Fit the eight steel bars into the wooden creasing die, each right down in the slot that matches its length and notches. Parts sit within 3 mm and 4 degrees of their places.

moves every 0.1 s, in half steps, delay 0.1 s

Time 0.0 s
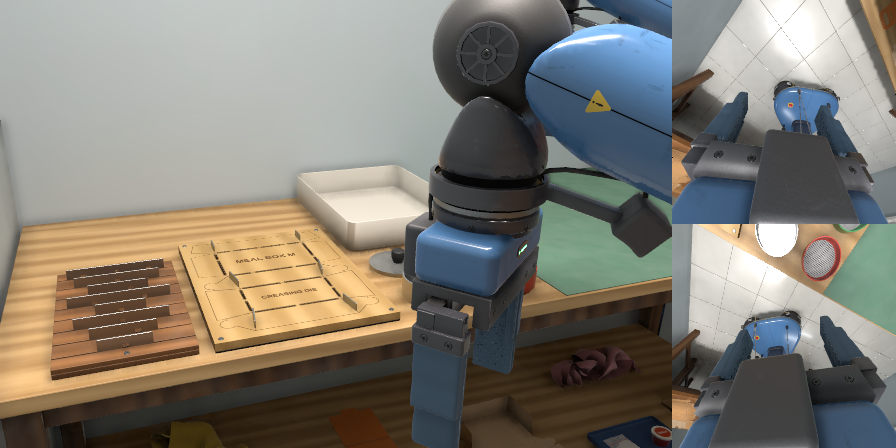C521 R565549459500600500553500584094e630514418 L522568343500600500554500584094e593528310

hold
B501500499
B503501498
R500500500 B505503495
B508505492
B511507490
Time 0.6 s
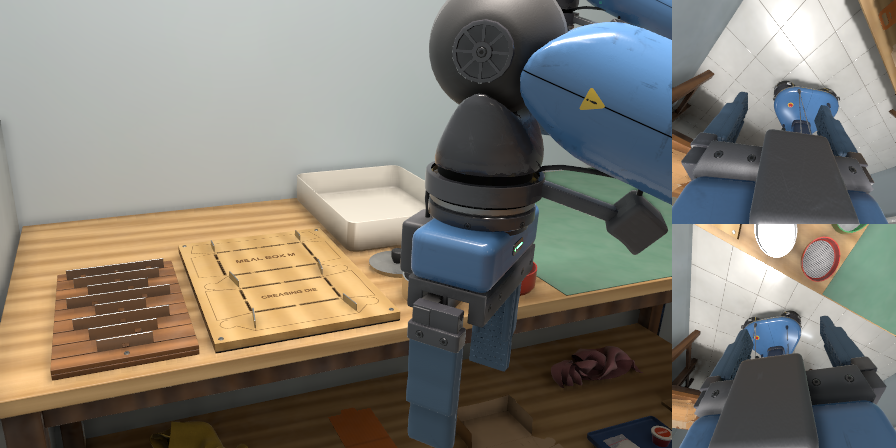C521 R565549460500600500554500584094e630514419 L521567344500600500554500584094e591528311

B514508488
B516509486
B518510483
B520511481
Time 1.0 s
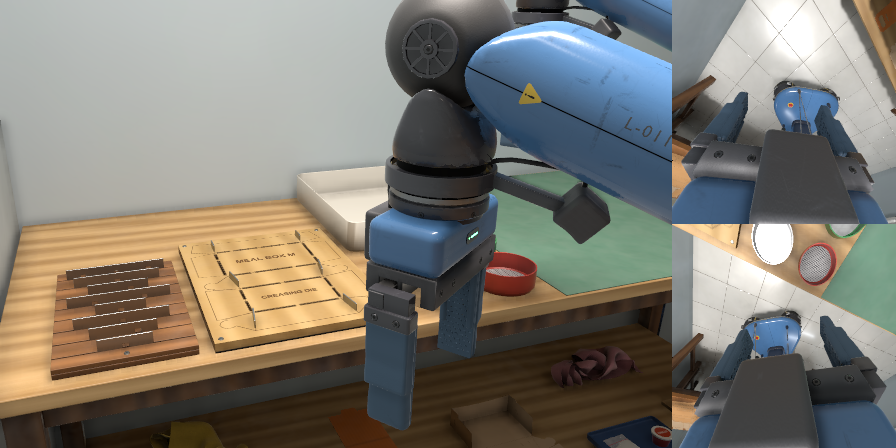C521 R563549463500600500557500582094e626514420 L515568349500600500557500582094e584528314

B522512479
B524513478
B527514476
B529515474
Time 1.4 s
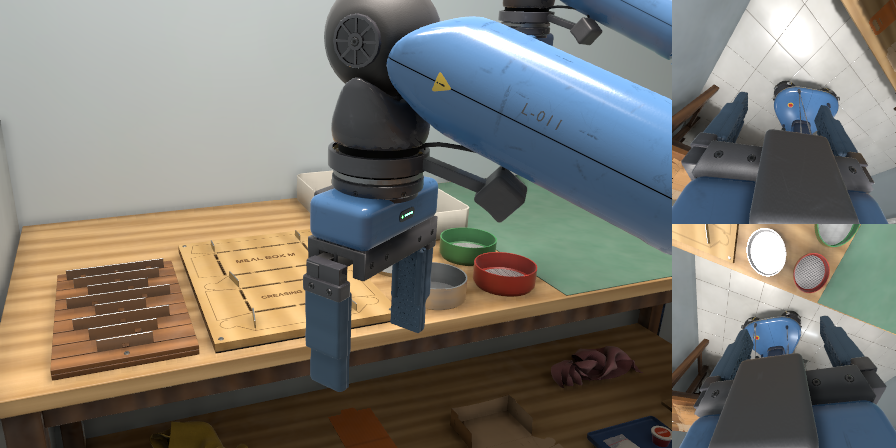C521 R560549471500600500563500578094e619514424 L504568361500600500563500578094e568528322

B530516472
B531517471
B532518470
B533518470
